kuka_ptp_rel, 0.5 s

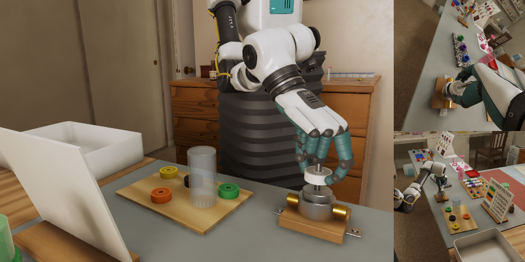R joints 29 6 83 18 -76 -19, 586 -232 94, 0 0 -100, 94 33 0, 34, tips 15 23 124, 24 71 125, 6 72 125, -10 43 56, -22 42 51. Torso joints 406. Camera 964 -538 296, -93 24 -27, 26 96 -5

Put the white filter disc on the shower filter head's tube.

PTP_REL {A1 -0.34, A2 -0.21, A3 -1.79, A4 -0.03, A5 2.05, A6 -0.61}
GRIP(19.2)
SET_thumb({thumb_x -1.4, thumb_y -8.6, thumb_z 2.0})
SET_index({index_x 0.2, index_y 4.8, index_z 0.9})
SET_middle({middle_x 0.1, middle_y 3.5, middle_z 1.1})
